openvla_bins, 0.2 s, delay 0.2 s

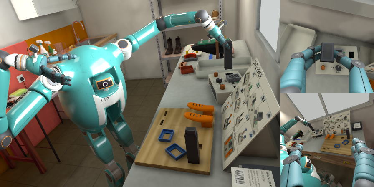R -265 -97 769, 97 9 23, 10 71 -70, 126, tips 0 -75 146, 12 74 147, -12 74 147. L 507 -275 1185, 72 65 25, -13 47 -87, 24, tips 0 21 144, 12 -20 146, -12 -21 146. Base. Camera 644, -20 -88 -44

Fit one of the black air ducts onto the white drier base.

128 128 128 128 128 128 255 128 128 128 128 128 128 128 128 128 131 135 133 128 128 128 19 128 128 128 128 128 128 128 128 128 128 128 128
